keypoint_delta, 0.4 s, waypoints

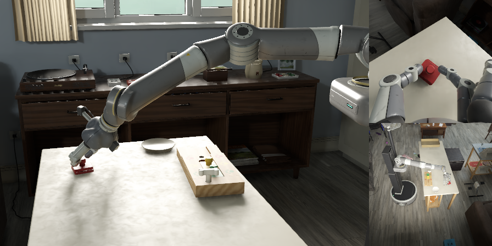R -318 517 1270, -55 74 39, 50 -9 86, 37, tips 0 -31 176, 30 124 157, 0 29 179, -30 124 157. Base. Camera 563, 0 30 95, 100 0 0

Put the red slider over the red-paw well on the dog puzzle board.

R501504500497500496501499504t500500500i500500500m500500500r500500500
